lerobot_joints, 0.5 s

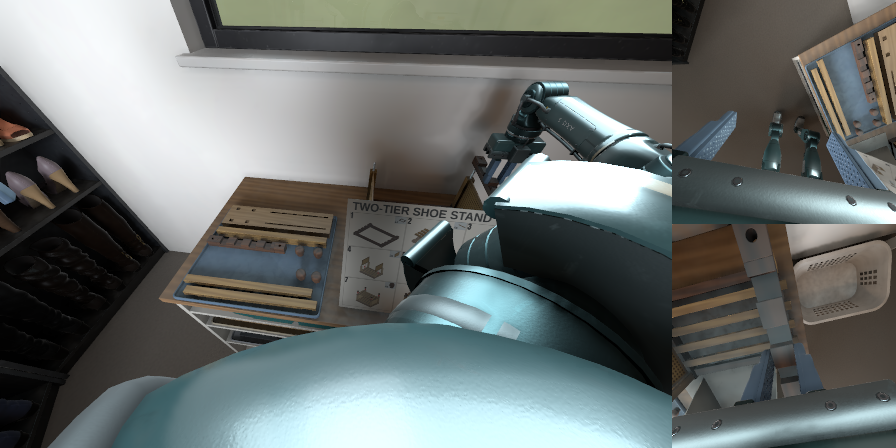R joints 110 110 -102 70 -99 95 10, 181 -736 235, 0 0 -100, -77 -64 0, 25. L joints 121 28 -107 73 117 -97 42, 526 169 436, 0 0 -100, 0 -100 0, 110. Torso joints 423. Base. Head -42 47. Camera 88 -53 611, 51 -46 -73, -67 -74 0
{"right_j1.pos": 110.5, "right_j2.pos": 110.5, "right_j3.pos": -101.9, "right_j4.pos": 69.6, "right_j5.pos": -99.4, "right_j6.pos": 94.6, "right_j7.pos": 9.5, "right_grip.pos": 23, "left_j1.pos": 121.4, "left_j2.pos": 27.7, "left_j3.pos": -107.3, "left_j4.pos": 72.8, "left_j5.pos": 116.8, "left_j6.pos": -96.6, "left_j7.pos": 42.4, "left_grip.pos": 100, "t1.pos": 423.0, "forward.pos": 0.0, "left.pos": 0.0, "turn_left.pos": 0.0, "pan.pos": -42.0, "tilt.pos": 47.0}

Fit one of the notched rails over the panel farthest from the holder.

{"right_j1.pos": 110.0, "right_j2.pos": 110.7, "right_j3.pos": -105.1, "right_j4.pos": 69.4, "right_j5.pos": -97.9, "right_j6.pos": 91.2, "right_j7.pos": 9.7, "right_grip.pos": 0, "left_j1.pos": 121.4, "left_j2.pos": 27.7, "left_j3.pos": -107.3, "left_j4.pos": 72.8, "left_j5.pos": 116.8, "left_j6.pos": -96.6, "left_j7.pos": 42.4, "left_grip.pos": 100, "t1.pos": 423.0, "forward.pos": 0.2, "left.pos": 0.2, "turn_left.pos": 0.0, "pan.pos": -42.0, "tilt.pos": 47.0}
